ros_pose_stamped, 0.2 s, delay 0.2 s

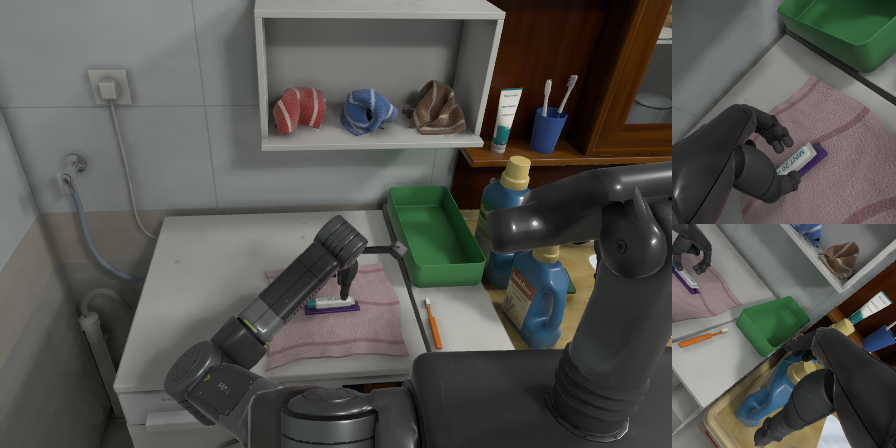R 400 -219 242, 13 6 -99, 89 43 15, 96, tips 15 -12 123, 21 106 124, 4 106 125, -13 107 122, -28 104 102. L 523 164 76, 0 0 -100, -100 7 0, 29, tips 15 -25 124, 24 -69 125, 7 -69 125, -10 -40 66, -21 -39 60. Base. Camera -252 249 786, 81 -7 -58, -6 -100 3
right_pose: {position: {x: 0.4002, y: -0.2190, z: 0.2422}, orientation: {x: 0.532, y: 0.844, z: 0.061, w: 0.039}}
right_gripper: {position: 0.0960}
right_thumb: {thumb_x: 0.0150, thumb_y: -0.0121, thumb_z: 0.1231}
right_index: {index_x: 0.0211, index_y: 0.1057, index_z: 0.1242}
right_middle: {middle_x: 0.0039, middle_y: 0.1064, middle_z: 0.1253}
right_ring: {ring_x: -0.0126, ring_y: 0.1067, ring_z: 0.1216}
right_little: {little_x: -0.0282, little_y: 0.1044, little_z: 0.1022}
left_pose: {position: {x: 0.5229, y: 0.1641, z: 0.0764}, orientation: {x: -0.681, y: 0.732, z: 0.002, w: 0.000}}
left_gripper: {position: 0.0294}
left_thumb: {thumb_x: 0.0147, thumb_y: -0.0246, thumb_z: 0.1241}
left_index: {index_x: 0.0235, index_y: -0.0691, index_z: 0.1254}
left_middle: {middle_x: 0.0067, middle_y: -0.0690, middle_z: 0.1253}
left_ring: {ring_x: -0.0103, ring_y: -0.0405, ring_z: 0.0662}
left_little: {little_x: -0.0212, little_y: -0.0394, little_z: 0.0596}
base: {forward: 0.0000, left: 0.0000, turn_left: 0.000}

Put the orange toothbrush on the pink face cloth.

right_pose: {position: {x: 0.4003, y: -0.2191, z: 0.2422}, orientation: {x: 0.532, y: 0.844, z: 0.062, w: 0.039}}
right_thumb: {thumb_x: 0.0149, thumb_y: -0.0120, thumb_z: 0.1231}
right_index: {index_x: 0.0211, index_y: 0.1056, index_z: 0.1243}
right_middle: {middle_x: 0.0039, middle_y: 0.1063, middle_z: 0.1253}
right_little: {little_x: -0.0282, little_y: 0.1043, little_z: 0.1022}
left_pose: {position: {x: 0.5170, y: 0.1432, z: 0.0757}, orientation: {x: -0.611, y: 0.792, z: 0.001, w: 0.000}}
left_gripper: {position: 0.0297}
left_thumb: {thumb_x: 0.0148, thumb_y: -0.0244, thumb_z: 0.1241}
left_middle: {middle_x: 0.0067, middle_y: -0.0691, middle_z: 0.1253}
left_ring: {ring_x: -0.0103, ring_y: -0.0405, ring_z: 0.0664}
left_little: {little_x: -0.0216, little_y: -0.0395, little_z: 0.0592}
